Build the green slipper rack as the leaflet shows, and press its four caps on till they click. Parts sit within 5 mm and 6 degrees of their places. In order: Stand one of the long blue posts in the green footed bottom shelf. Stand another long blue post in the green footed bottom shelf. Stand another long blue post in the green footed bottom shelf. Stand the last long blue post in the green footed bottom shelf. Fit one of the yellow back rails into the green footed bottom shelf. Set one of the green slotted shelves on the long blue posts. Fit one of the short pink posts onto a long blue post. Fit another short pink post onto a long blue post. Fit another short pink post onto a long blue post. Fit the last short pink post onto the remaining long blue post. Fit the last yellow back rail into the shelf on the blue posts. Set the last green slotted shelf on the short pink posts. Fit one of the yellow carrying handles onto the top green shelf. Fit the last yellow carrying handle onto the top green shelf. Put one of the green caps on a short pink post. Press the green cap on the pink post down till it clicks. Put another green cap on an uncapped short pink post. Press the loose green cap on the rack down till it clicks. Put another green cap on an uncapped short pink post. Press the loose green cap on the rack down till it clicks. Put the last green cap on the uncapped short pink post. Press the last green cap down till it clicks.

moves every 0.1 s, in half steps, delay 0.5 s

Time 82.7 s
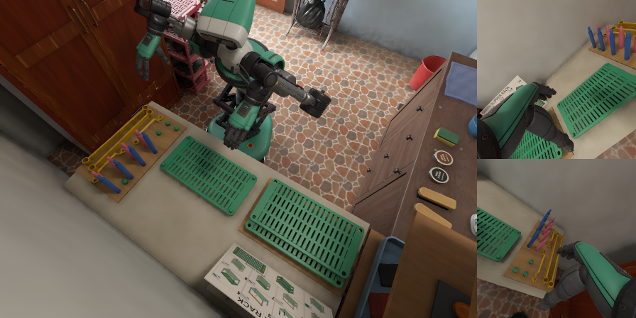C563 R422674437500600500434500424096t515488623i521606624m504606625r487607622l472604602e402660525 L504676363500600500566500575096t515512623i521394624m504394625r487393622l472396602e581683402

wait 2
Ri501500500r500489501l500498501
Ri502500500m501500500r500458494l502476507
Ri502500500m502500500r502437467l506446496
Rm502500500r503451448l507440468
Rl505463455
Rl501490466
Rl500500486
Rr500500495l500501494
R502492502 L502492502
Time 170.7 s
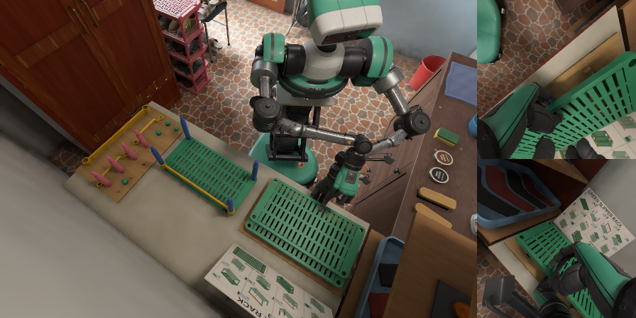C563 R603716318500600497472497404022t515528625i524565625m507565625r490540566l479539559e529668375 L588737310447521418489402483000t516462623i521446623m507449624r488446620l473434609e681696385

L502454508469502521500
L502464508474502517500
L502472506480500513500l500502500
L500482504488500510500
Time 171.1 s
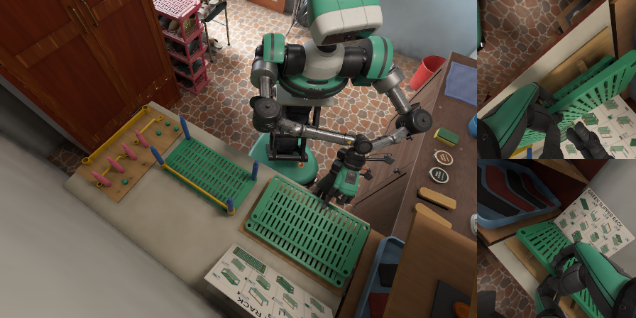C563 R603716318500600497472497404022t515528625i524565625m507565625r490540566l479539559e529668375 L588730311446501416499400500000t516461623i520449623m508447624r488448620l472438609e685698389

hold
hold
L500496500r500501500l500502500
hold
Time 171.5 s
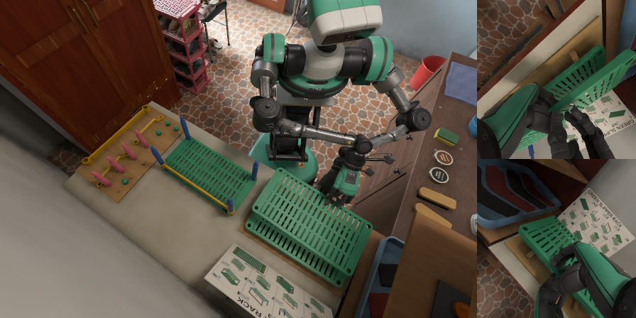C563 R603715318500600497472497404022t515528625i524565625m507565625r490540566l479539559e529668375 L589722312446479418511402518000t516461623i521448624m502448624r488449619l473439609e689702394

L500496500496500502500
hold
R500494502t499499500 Lt506454467m504515491l500501500
R498482502500498500500
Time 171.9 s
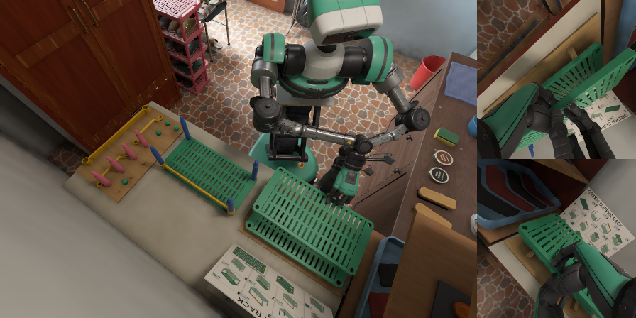C563 R603716318500600497472497404021t515529625i524565625m507565625r490540566l479539559e530668375 L589720312447475419514403521000t516461623i521448623m502447624r488449619l473441609e690703396

R486468506500494500500
R462460509500490500500
R430462516500488500500 Lm503516491l500502500
R393470521500486500500t499500500e385488527
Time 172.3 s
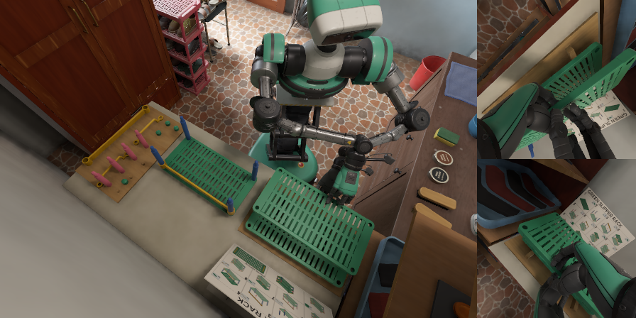C563 R603716318500600497472497404021t516529624i524565625m507565625r490540566l479539559e530668375 L589720312447475419513403522000t516461623i521448623m502447624r488449620l473443609e689703396

R371476527500484500500e367490542
R363478528500484500500e362496558
R365480530500482500500e370502571 Lt505454467l500502499
R365480530500482500500e380504583
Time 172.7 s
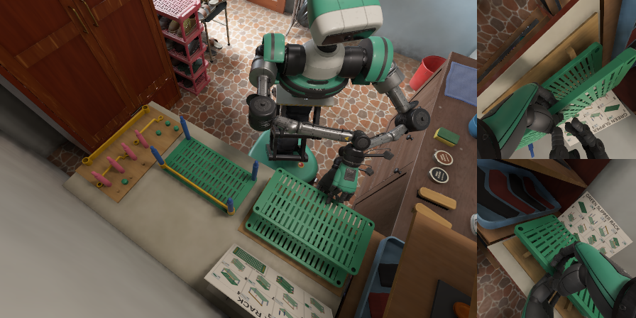C563 R598710319500600497477497403022t516528624i524565625m507565625r490540566l479539559e525666376 L589720312447475419514403521000t516461623i521448623m502447624r488448620l473444609e689703396

R365480530500484500500e387506595
R365478528500484500500e401502603
R365480528502484500500
R365478528502482502500
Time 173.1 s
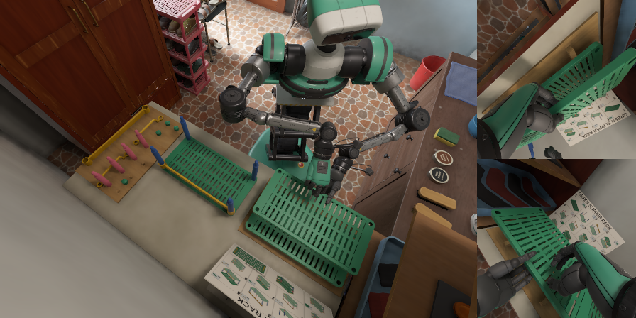C563 R573705324500600496487496401022t515528624i524565625m507565625r490540566l479539559e501665384 L589720312447475419513403521000t517461623i521448623m504447624r488448620l473444609e689703396

R363480530500484502500
R363478528500484500500 Ll501502500
R365478528500484500500
R365478528500482500500
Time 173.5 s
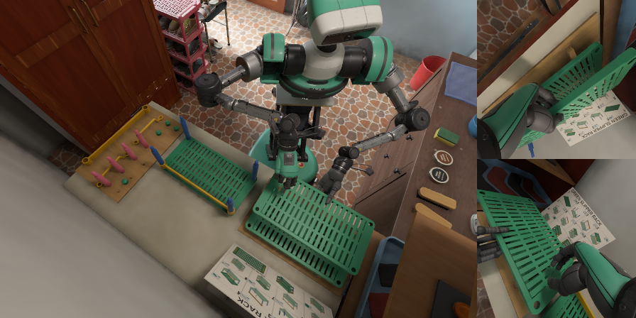C563 R546701330501600496499496400022t515528624i524565625m507565625r490540566l479539559e478666402 L589720312447475419513403521000t516461623i521448623m504447624r488448620l473445609e690703396

R375482527500484502500 Lt504454467i498520489l501503499
R389482523500486502500
R415486518500490500500
R442492512500492500500
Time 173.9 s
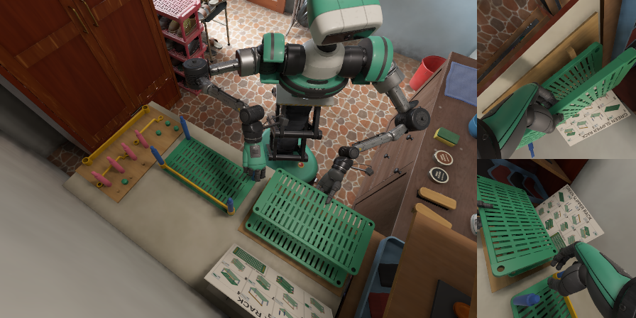C563 R519697335501600497511497401022t515528624i524565625m507565625r490540566l479539559e465667425 L589720312447475419513403521000t516461623i521448623m504447624r488448620l473445609e689703396

R470496509
R488496504
hold
hold
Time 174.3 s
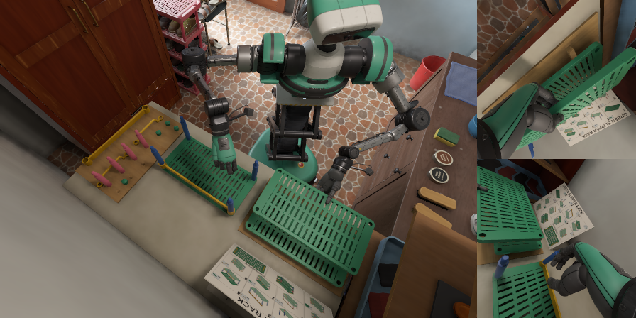C563 R495694340501600497521496402022t515528624i524565625m507565625r490540566l479539559e461667441 L589720312447475419513403521000t516461623i521448623m504447624r488448620l473445609e689703396

R502500502 Li498519490r500501500l502503499
L500494502
L500486502
L500474500
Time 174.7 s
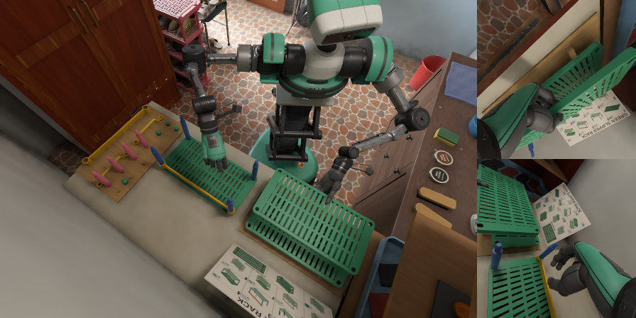C563 R489693341502600497524497403022t515528624i524565625m507565625r490540566l479539559e461667445 L589720312447475419513403521000t516461623i521448623m504447624r488448620l473445609e689703396

L500452500
L500432500498500504500
L500412500
R500498502 L500404500
L500406500
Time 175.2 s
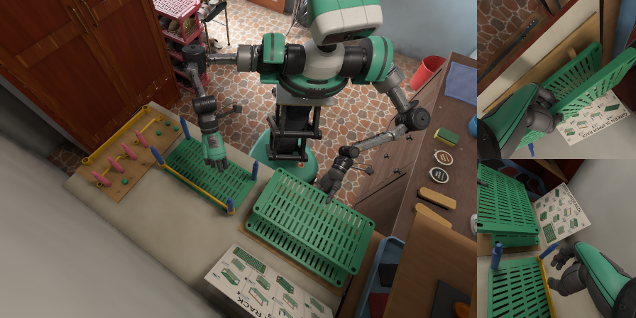C563 R490693342501600497524497403022t515528624i524565625m507565625r490540566l479539559e461667445 L589719312447475419513403521000t516461623i521448623m504447624r488448620l474446609e690703396

L500418500
L500440500
L500460500
L500482502t503455467i498518491r500502500
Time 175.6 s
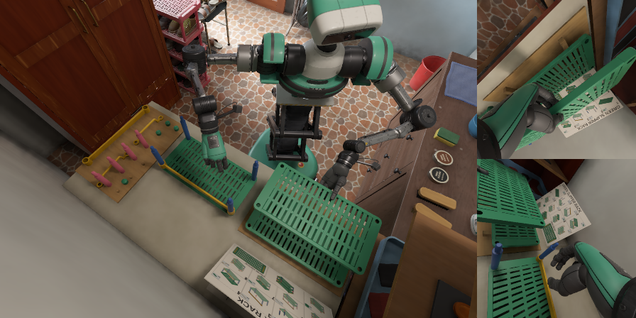C563 R490693342501600497524497403022t515528624i524565625m507565625r490540566l479539559e461667445 L589706312447475419514403521000t516461623i521448623m504447624r488448620l474446609e691697394

hold
hold
L500496500
Lt503455468m501515492r500503499l501503498
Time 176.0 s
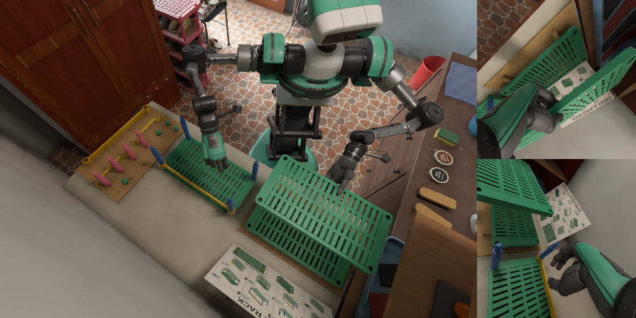C563 R490693342501600497524497403022t515528624i524565625m507565625r490540566l479539559e461667445 L589691312447475419514403521000t516461623i521448623m504447624r488448620l474446609e691690391

hold
hold
L500494502
hold
hold
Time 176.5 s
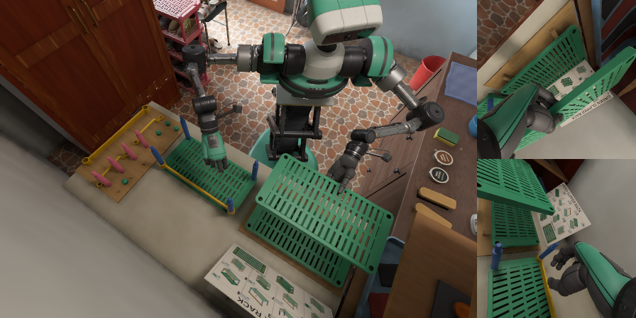C563 R490693342501600497524497403022t515528624i524565625m507565625r490540566l479539559e461667445 L589690312447474419514403521000t516461623i521447623m504447624r488449621l474446609e691689390

hold
hold
B498497499
B494492496
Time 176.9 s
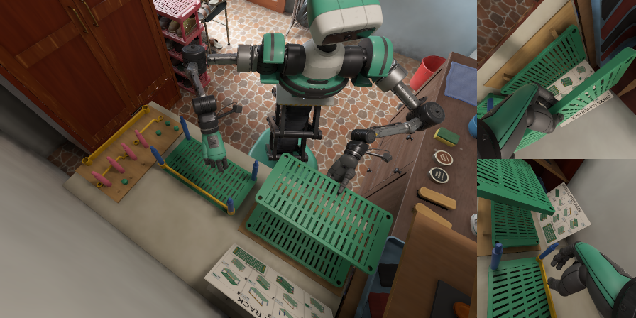C563 R490693341501600497524497403022t515528624i524565625m507565625r490540566l479539559e461667445 L589690312447474419514403521000t516461623i521447623m504447624r487449621l473446608e691689390

B489485493
B484479490
B480473488
B476469486
B473465484
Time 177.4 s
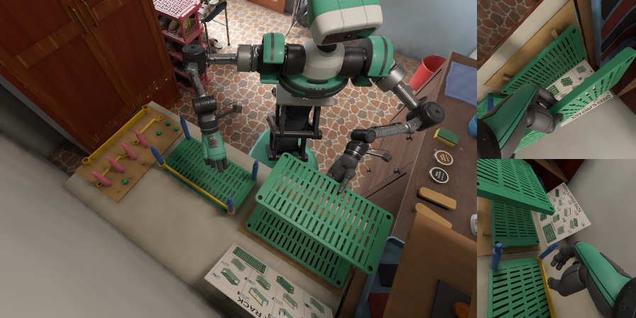C563 R489693342501600497524497403022t515528624i524565625m507565625r490540566l479539559e461667445 L589690312447474419514403521000t516461623i521447623m504447624r487449621l473446608e691689390

B471462482
B469460481
Lt502455468i499518492r501504499 B468458480
B467457480
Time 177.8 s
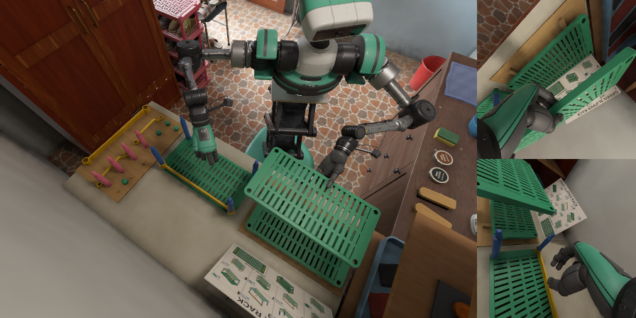C563 R479693350501600497521497402022t515528624i524565625m507565625r490540566l479539559e453667455 L578690318445474420515403521000t516461623i521447623m504447624r487449621l473446608e682689394

B468458480
B468460481
B470462482
B473464483
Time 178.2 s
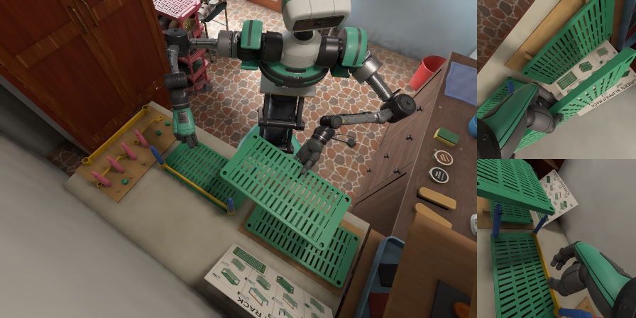C563 R460693368501600497516497401022t515528624i524565625m507565625r490540566l479539559e439667473 L557690331441474423516403520000t516461623i521447623m504447624r487449621l473446608e665689402

B477469485
B480473487
B484479490
B488484493
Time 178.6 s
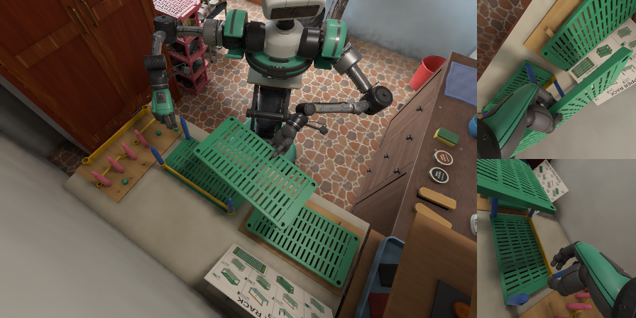C563 R439693389501600497511497401022t515528624i524565625m507565625r490540566l479539559e424667496 L533690348437474426517403519000t515460623i519447624m504447624r488449621l473447608e645689412

B493491496
hold
hold
hold
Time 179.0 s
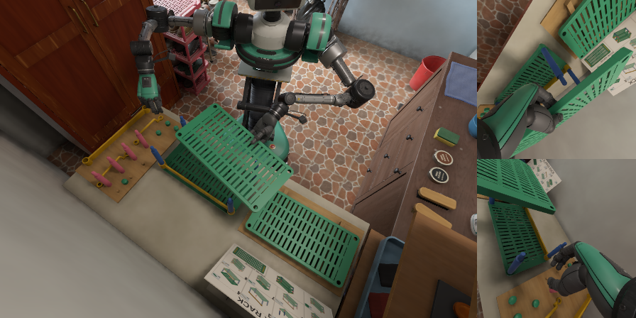C563 R423693407501600496507496400022t515528624i524565625m507565625r490540566l479539559e414667513 L516690361434474429517403519000t515460623i518447624m504447624r488449621l473447608e631689420

Lt502455469i501519491m501516491r501505498l500502500
hold
hold
Lt502455468i499517492m500515491l501504499
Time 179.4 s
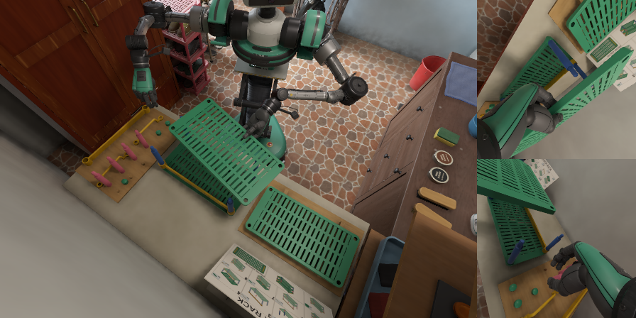C563 R418693413501600496505496400022t515528624i524565625m507565625r490540566l479539559e410667520 L511690366433474430518403519000t515460623i518447624m504447624r488449621l473447608e626689423

hold
hold
Li496515493m501515492l502504499
hold
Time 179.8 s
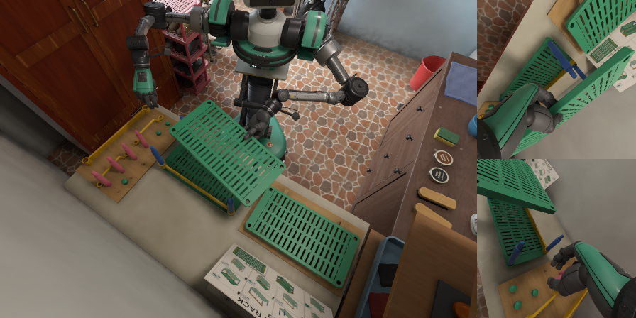C563 R419693412501600497505497400022t515528624i524565625m507565625r490540566l479539559e410667519 L511690365433474430518403518000t515461623i520447624m505447624r488449621l473447608e626689423

L492498504498498502500i498517492l502505498
L482498506t504456469i502521490m502517490
L462500507496494500500i503523489
L442500510494490500500
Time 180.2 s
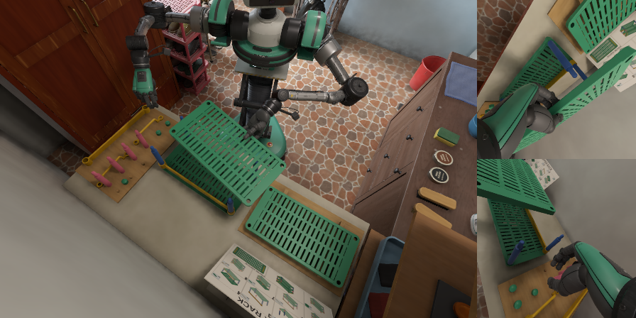C563 R419693412501600497505497400022t515528624i524565625m507565625r490540566l479539559e410667519 L511690365433474430518403518000t515461623i524447624m504447624r488450621l473447608e626689423

L420502516492486498500i500521490m501516491l500502499
L407504518492484498500
L414508516492484498500i499520491
L432512514494486500500
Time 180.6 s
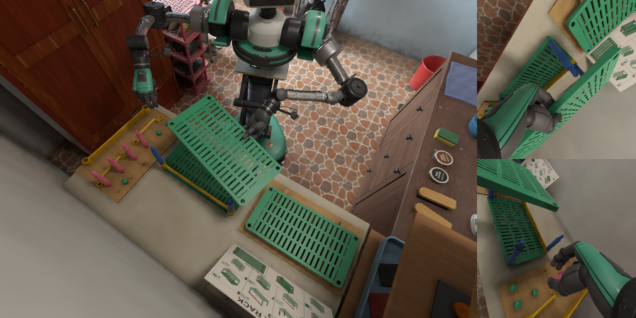C563 R419693412501600497505497400022t515528624i524565625m507565625r490540566l479539559e410667519 L510690366434474430518403519000t513460622i517445624m503447624r488451621l473451607e624690422

L460516511496492500500
L482518506
L498512502
hold
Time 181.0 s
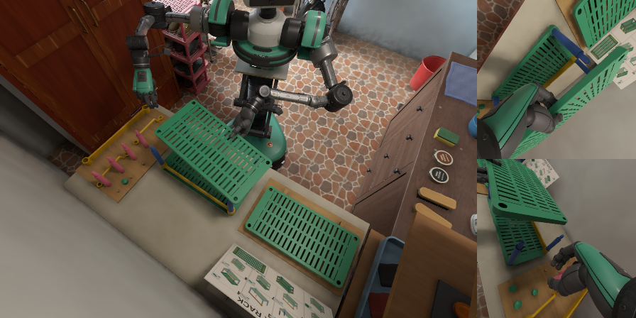C563 R419693412501600497505497400022t515528624i524565625m507565625r490540566l479539559e410667519 L496691368439474425513404523000t514460623i521446624m504447624r488450621l474450608e607694417

hold
hold
L500500500496498500500
L500504500494496498500
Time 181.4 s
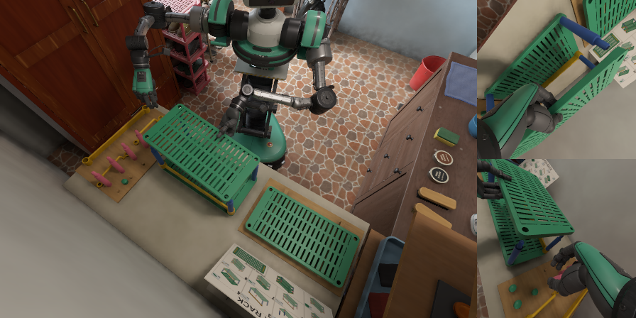C563 R419693412501600497505497400022t515528624i524565625m507565625r490540566l479539559e410667519 L486695370444473422509404526000t514460623i520446624m504447624r488450621l473450608e594696416

L500508502494496498500
L500508502494496498500
L502508502494496498500
L502506500494496498500i500521489l499502500
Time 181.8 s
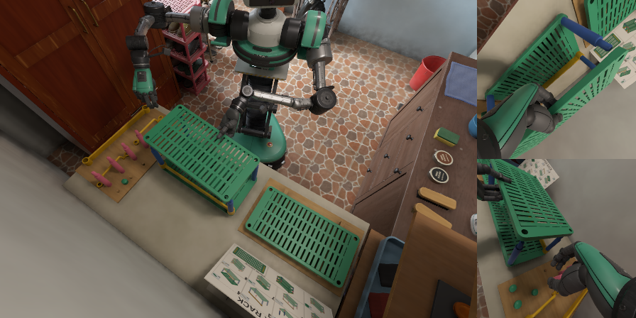C563 R419693412501600497505497400022t515528624i524565625m507565625r490540566l479539559e410667519 L486696370443473422510404526000t514460623i520446624m504447624r488450621l473450608e595697416

hold
L500498502498498500500
Lt504456469i500521490l499501500
hold
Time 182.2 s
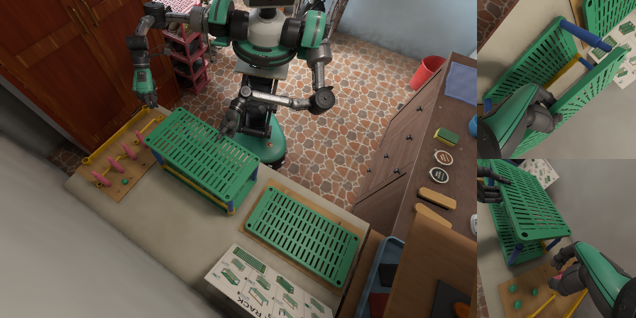C563 R419693412501600497505497400022t515528624i524565625m507565625r490540566l479539559e410667519 L486697370445473421506404529000t514460623i520446624m504447624r488450621l473450608e593697416

L500496500
L500500500
L502504500i499520490l500501499
L502508500498502502500
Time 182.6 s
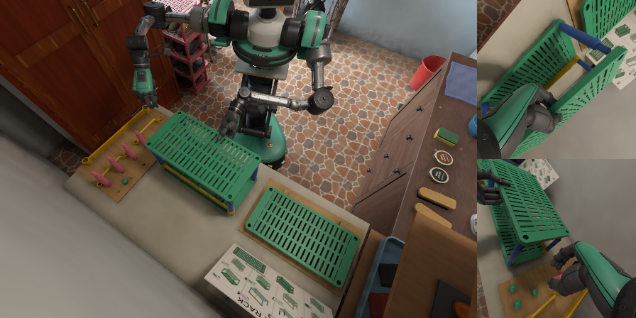C563 R419693412501600497505497400022t515528624i524565625m507565625r490540566l479539559e410667519 L486699369446473421503405531000t514460623i519446624m504447624r488450621l473450608e592697416

L502508498
L500510500l501503499
L500510502
L500510502
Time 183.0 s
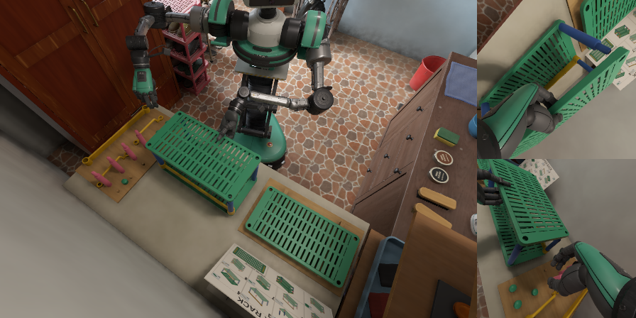C563 R419693412501600497505497400022t515528624i524565625m507565625r490540566l479539559e410667519 L486699370446473420503405531000t514460623i521446624m504447624r488450621l472449609e592697416

L500508500
L502508500
L502508502
L502508502
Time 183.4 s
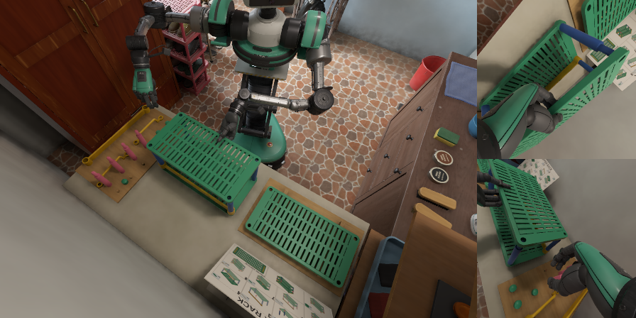C563 R419693412501600497505497400022t515528624i524565625m507565625r490540566l479539559e410667519 L486701369445473421503405531000t514460623i520446624m504447624r488450621l472449608e593698416

L500508500
L500508500
L500510502498500502500
L500510502
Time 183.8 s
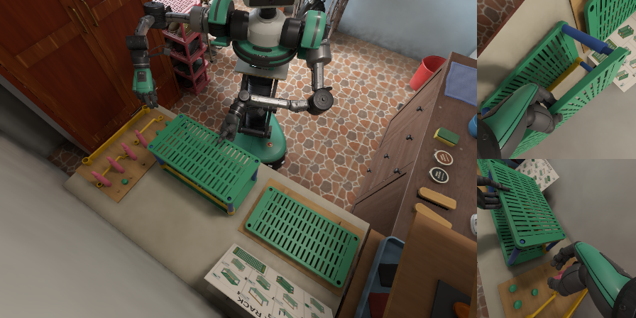C563 R419693412501600497505497400022t515528624i524565625m507565625r490540566l479539559e410667519 L486704369445473421503405531000t514460623i520446624m504447624r488450621l473450608e593699417

L500510502
hold
L500500500
hold
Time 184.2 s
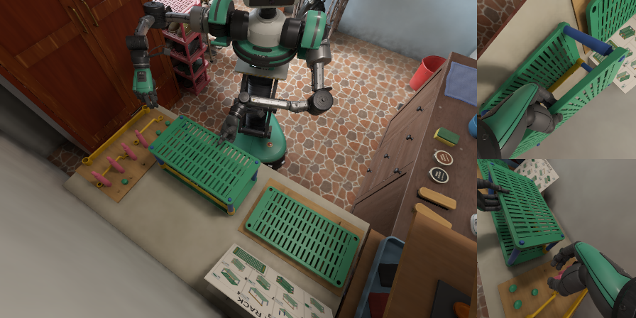C563 R419693412501600497505497400022t515528624i524565625m507565625r490540566l479539559e410667519 L486706369445473421503405531000t514460623i520446624m504447624r488450621l473450608e593700417

hold
L502500502500500500500t504458474i500519492m501515492r500503498
Lt500480491i500509497m500507497r500502499l501500500
L500500500498500500500t500501500i501500500m501500500r500499500l500499500
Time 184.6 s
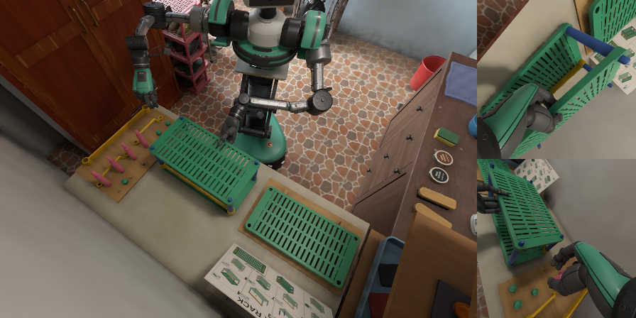C563 R419693412501600497505497400022t515528624i524565625m507565625r490540566l479539559e410667519 L486708369445473421503405531000t514460623i520446624m504447624r488450621l473450608e593701418

Li501499500m501498500
L500500500t500501499i500498500m500497500r500498500l500498500
Lt500501499i500498500m500497500r500497500l500497500
Lt500503499i500496499m500496500r500496500l500496500
Lt500510501i501488500m500490501r500487501l499486501
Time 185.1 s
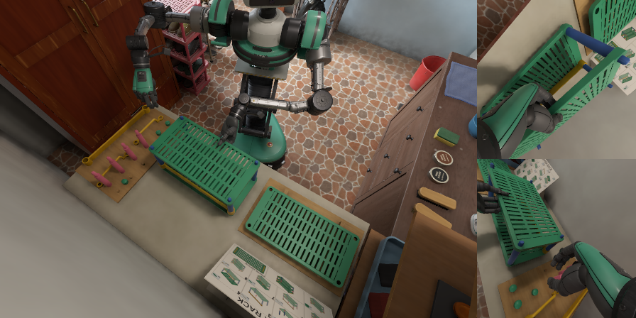C563 R419693412501600497505497400022t515528624i524565625m507565625r490540566l479539559e410667519 L486708369445474421502405530000t514461623i518446624m503447624r488450621l472450608e593701418

Lt500514502i501485501m500486501r500482501l499482501
Li501490501
Lt500505501m500494500r500492500l501491500
hold
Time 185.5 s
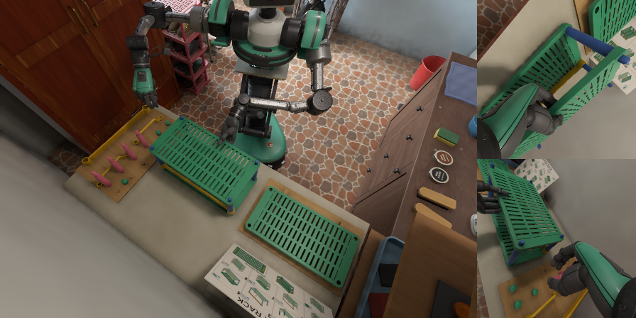C563 R419693412501600497505497400022t515528624i524565625m507565625r490540566l479539559e410667519 L486708369445473421502405531005t515464623i519443625m504445624r488448621l473448608e593701418

Rt500499500i500501500m500501500 Lm500499500
R494502496 L506500508
R482508488500502500500 L512500518
R463518473502504500500t500497500i500503500m499503500 L519500531
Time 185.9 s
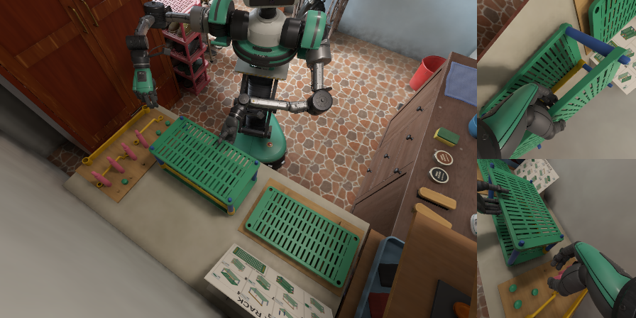C563 R419693412501600497505497400022t515528624i524565625m507565625r490540566l479539559e410667519 L486709369445473421502405531031t515476624i520429625m504431625r488431622l472430609e593701418

R441528458502508500500t500499500i500501500m499501500 L527502539
R423538444502510500500t500495500i500505500m500505500 L535502541502498502500
R412544438502510502500t500499500i500501500m500501500 L539502537502498504500
R416544440502510502500t500495500i500506500m500506500 L558500516506496512500
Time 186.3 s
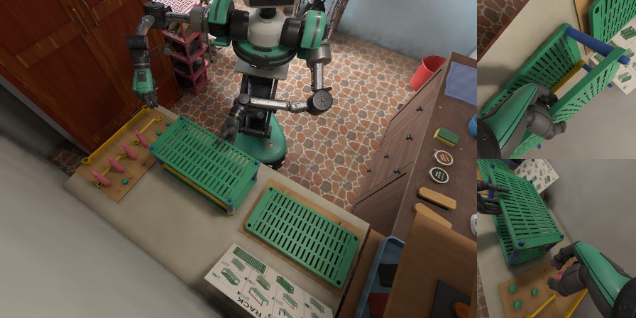C563 R418693412501600497505497400023t515527624i524566625m507566625r490540566l479539559e410667519 L486709370445473421502405531033t515477625i521429625m504429625r488428622l473426609e593701418

R423544446502510502500t500496500 L580500488511490520500
R449538463502508502500 L605496469515486530500
R474534481 L617494461519484535500
R492520496 L623494459519484537500
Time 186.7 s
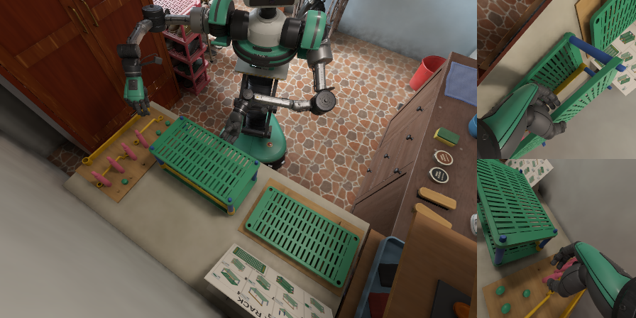C563 R408698405501600498501498400028t515525625i524568625m506568625r490540566l479539559e409668512 L492709377445473421503405531033t515477625i521429625m504429625r488428622l473426609e598703419

R498508500 L623494457519484539500
L623494457519484539500
R500500500 L623494457521484537500
L625494461521484537500
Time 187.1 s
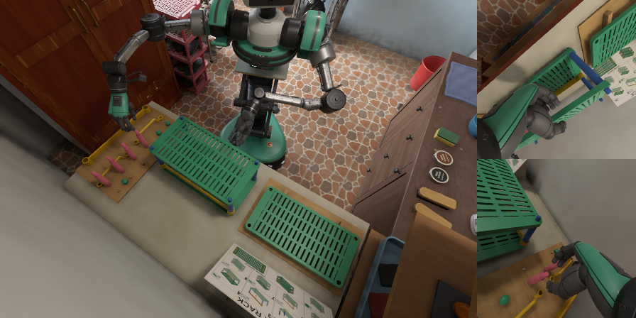C563 R393707394501600500495500400039t515520624i524574625m506574625r490540566l479539559e410670500 L507709376453472416513404524033t515477625i521429625m504429625r488428622l473426609e612703423

L627494467521482537500
L629494479519482539500
L628492489519482539500
L630492500521484537500
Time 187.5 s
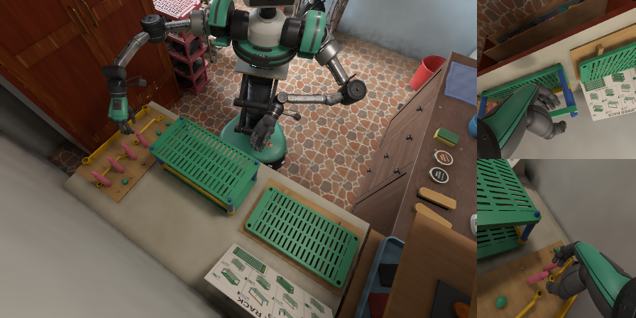C563 R392710393500600500494500400039t515520624i524574625m506574625r490540566l479539559e410671499 L532708367470475408536408514033t515477625i521429625m504429625r488428622l473426609e634699433

L630492508521484537500
L632492514521484537500
L632494516521482539500
L634492514521482539500
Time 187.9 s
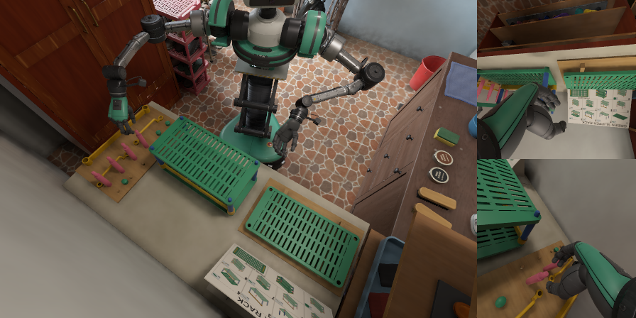C563 R392710393500600500494500400039t515520624i524574625m506574625r490540566l479539559e410671499 L558707360487483402558419506033t515477625i521429625m504429625r488428622l473426609e651687446

L634492514519482537500
L622492511517484534500
L604494511515486530500
L576496508513490522500
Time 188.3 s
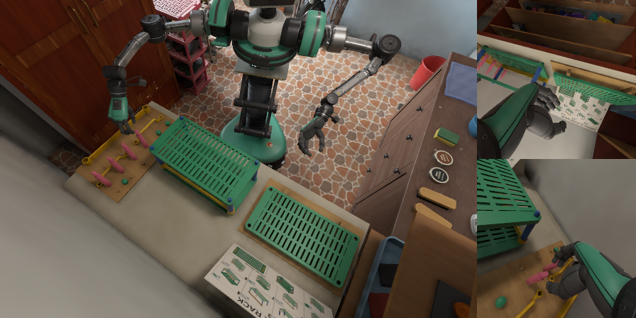C563 R392710393500600500494500400039t515520624i524574625m506574625r490540566l479539559e410671499 L585707361500496400577436503033t515477625i521429625m504429625r488428622l473426609e661666464

L550498505510494514500
L524498501504496506500
hold
L502500500
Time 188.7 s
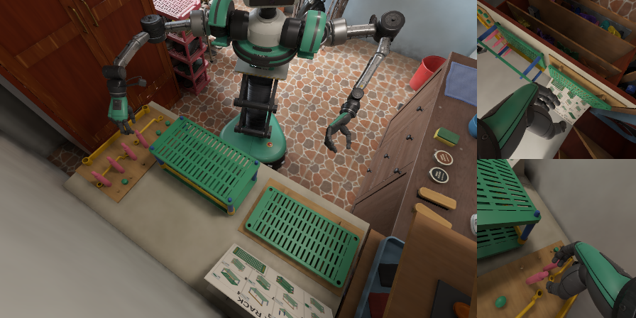C563 R392710393500600500494500400039t515520624i524574625m506574625r490540566l479539559e410671499 L611706364511511401590456505033t515477625i521429625m504429625r488428622l473426609e662656482

L500500500500500500500
hold
hold
hold
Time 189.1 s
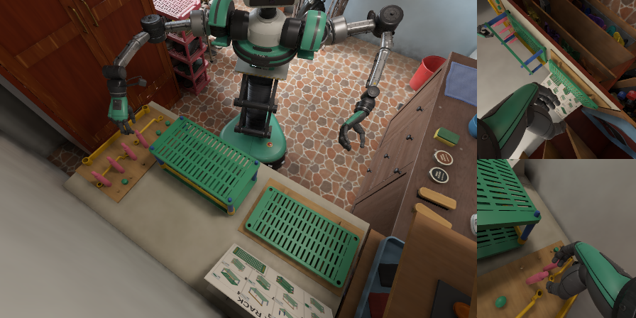C563 R392710393500600500494500400039t515520624i524574625m506574625r490540566l479539559e410671499 L623705365514519403594467507033t515477625i521429625m504429625r488428622l473426609e662655487

hold
L498502500
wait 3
R500508500
R502520500
